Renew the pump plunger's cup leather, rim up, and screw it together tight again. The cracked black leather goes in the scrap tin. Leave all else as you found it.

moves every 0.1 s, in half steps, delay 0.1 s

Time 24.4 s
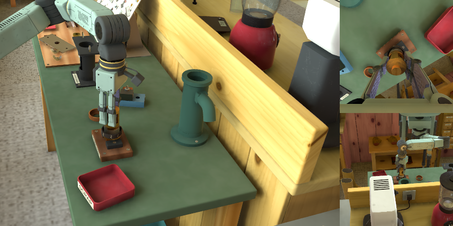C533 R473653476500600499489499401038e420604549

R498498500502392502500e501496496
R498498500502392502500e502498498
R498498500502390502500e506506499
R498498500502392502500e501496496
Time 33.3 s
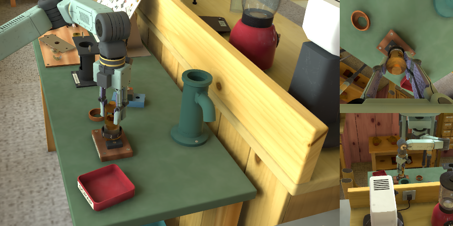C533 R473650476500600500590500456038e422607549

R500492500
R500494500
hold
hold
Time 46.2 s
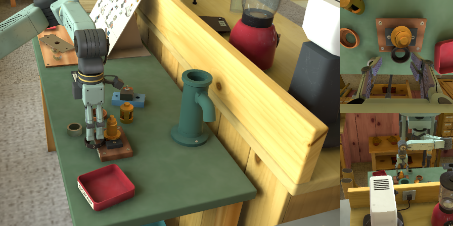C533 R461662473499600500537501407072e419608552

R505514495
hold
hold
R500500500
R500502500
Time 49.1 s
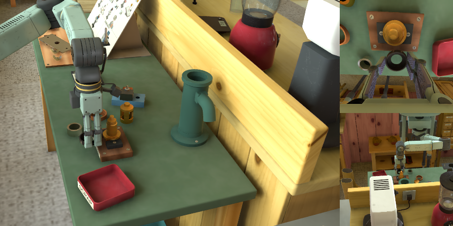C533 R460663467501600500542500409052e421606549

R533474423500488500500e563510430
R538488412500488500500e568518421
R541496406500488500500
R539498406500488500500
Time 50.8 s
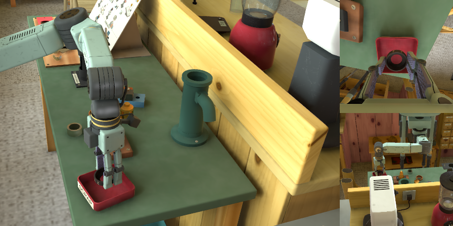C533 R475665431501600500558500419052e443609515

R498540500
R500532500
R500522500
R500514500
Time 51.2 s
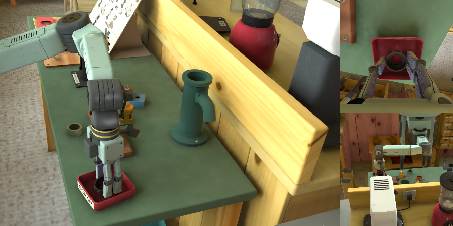C533 R475672431500600500558500419052e443611515

R500512500498500500513
hold
hold
hold
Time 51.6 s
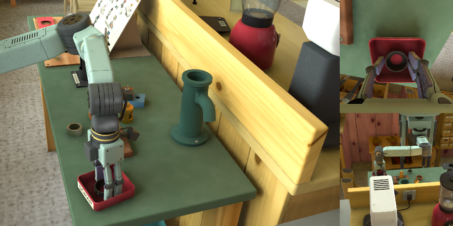C533 R475673431500600500558499419065e444612516

hold
R500500500
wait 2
R500494500
R500484500
R500470500
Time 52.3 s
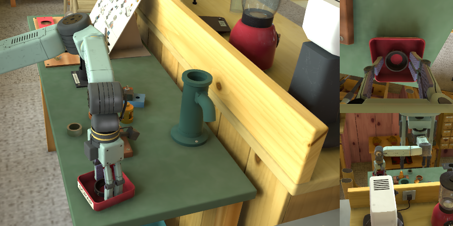C533 R475672431500600500558499419065e443612516

R498456502500500500507
R495436519e488478512
R491424540
R485436567
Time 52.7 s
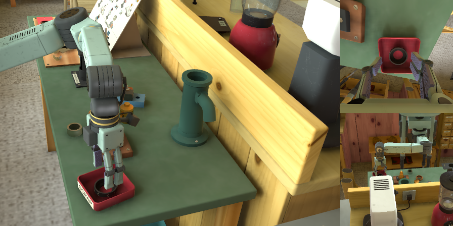C533 R474660435501600499558499419072e441607519

R479454589
R477470601
R476476606
R477478603
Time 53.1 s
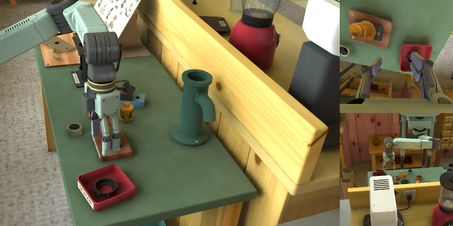C533 R470652455501600499558499419072e430604536

R478478605e444506577
R476480606e440510575
R476480606e439510567
R476478606e434510564
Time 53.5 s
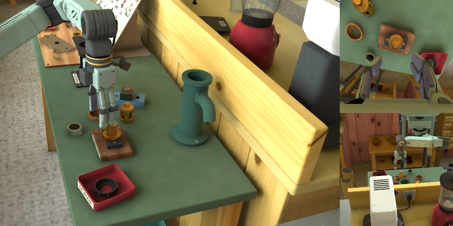C533 R464647477501600499558499419072e417605552

R477480603
R478480605
R477484603
R478506597502500502500e426508543
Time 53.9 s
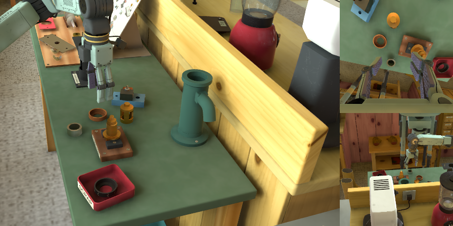C533 R460643498501600499558499419072e402608564

R481534589e425506537
R488570559e448520529
R494592523e479540522
R499596504
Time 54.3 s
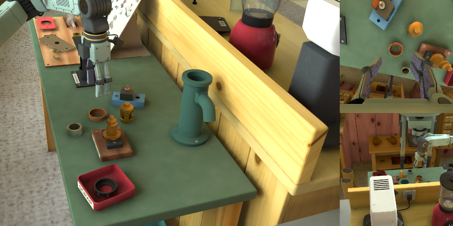C533 R457656511500600500558500419072e391613571

R500580500
R500556500
R500534500
R500516500
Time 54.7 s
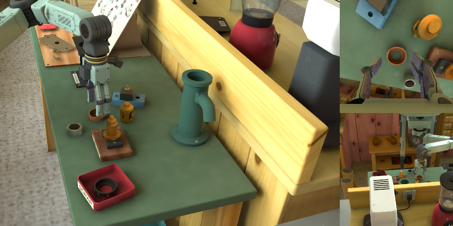C533 R457669511500600500558500419072e391619573

hold
R500500500
hold
R500502500
R500510500
R502520500
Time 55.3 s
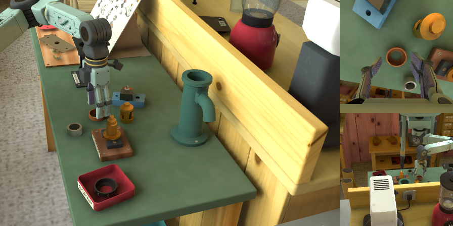C533 R457670511500600500558500419072e391619573

R502524500
R502522500
R500514500
hold
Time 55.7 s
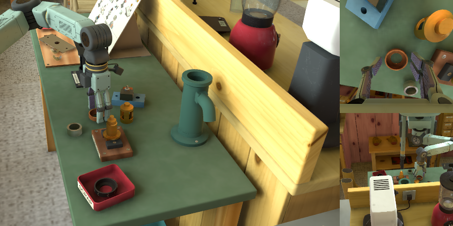C533 R457674511500600500558500419072e391621573

hold
R500500500500500500479
hold
hold
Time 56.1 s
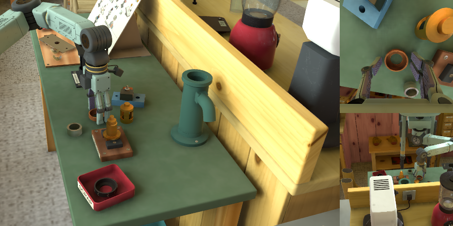C533 R457675511500600500558500419069e391621573

hold
hold
hold
hold
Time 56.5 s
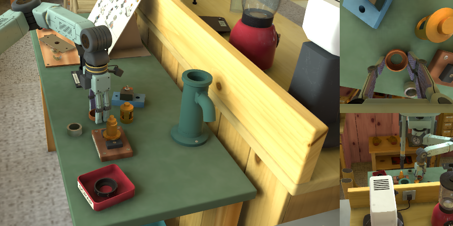C533 R457675511500600500558500419053e391621573

hold
R500492500
R500480500
R500460500500502500500
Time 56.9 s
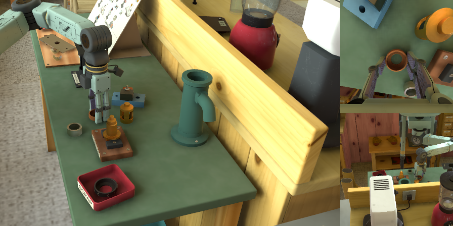C533 R457673511500600500558500419052e391620573

R502442498500506500500
R507424485500510500500
R515416467500512500500
R525424443500512500500
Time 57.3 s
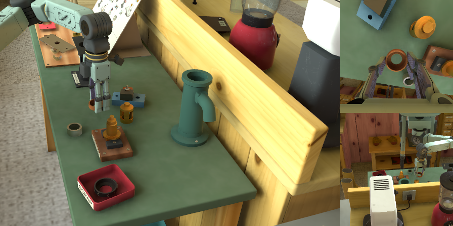C533 R458660509500600500554500416052e394613570

R534440425500512500500e571466453
R538454414500512500500
R541462410500512500500
R539468410500512500500
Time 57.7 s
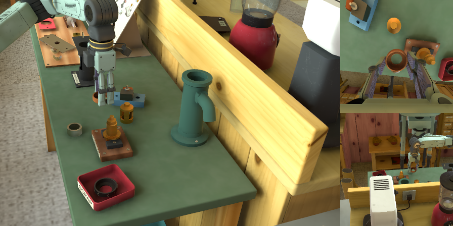C533 R465648493500600500546500411052e409606559

R538478414500512500500
R530504436500510500500
R519526458500510498500
R509532480
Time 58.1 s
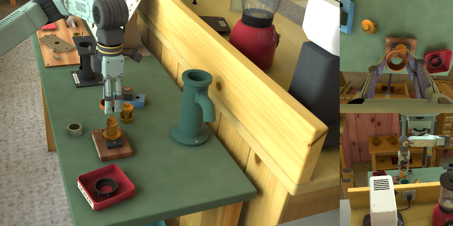C533 R472646478499600501539501408052e420604548

R503524495
R500514500498500500500
hold
hold
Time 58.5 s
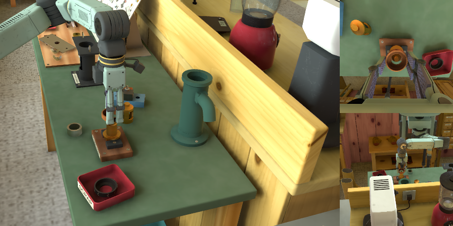C533 R473650476500600500537500407052e421605549

hold
R500506500
R500512500
R500518502
R500520502
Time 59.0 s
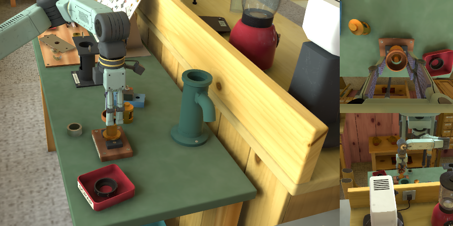C533 R473652476500600500537500407052e421606549

R500518500
R500516500
R500510500
hold
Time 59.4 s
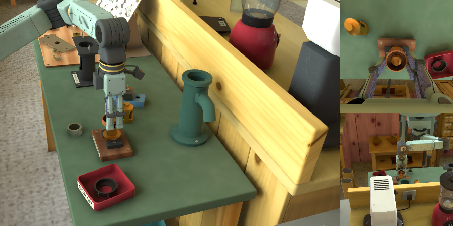C533 R473655476500600500537500407052e421608550

hold
hold
R500510500
R500520500
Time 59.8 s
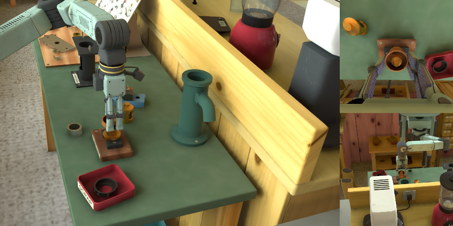C533 R473656476500600500537500407054e421608550

R500530500
R500534500e505522505
R500528500
R500518500500500500513
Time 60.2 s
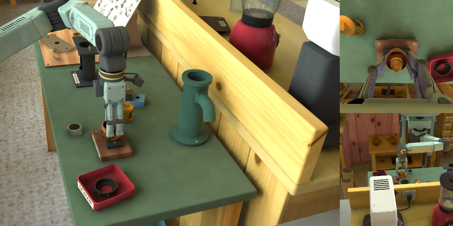C533 R473662476500600500537500407055e422612551

R500508500
hold
hold
hold
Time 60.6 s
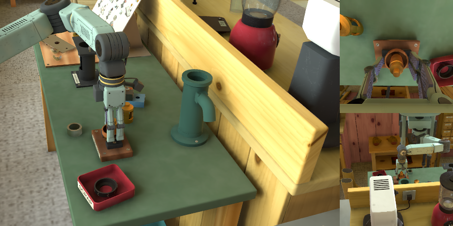C533 R473664476500600500537500407068e422612551

hold
R500492500
R500484500
R500472500
R498458500500500500490
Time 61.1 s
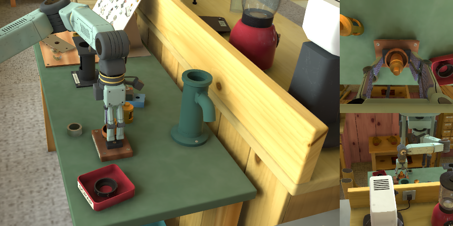C533 R473661476500600500537500407068e422610550

R492436503
R481424507
R453444520
R426476531
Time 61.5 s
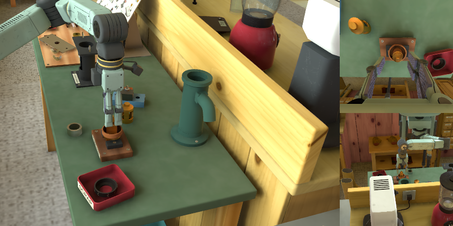C533 R470648477500600500537500407058e417604551

R413508539
R411528538e440522555
R417550535e444534552
R432564528e453538545
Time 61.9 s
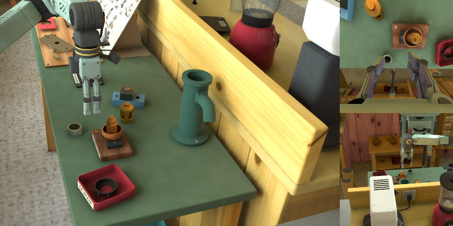C533 R452650485501600500537499407058e405608563

R454570518e469536532
R475566510e485530519
R490550504e497524509
R498532500
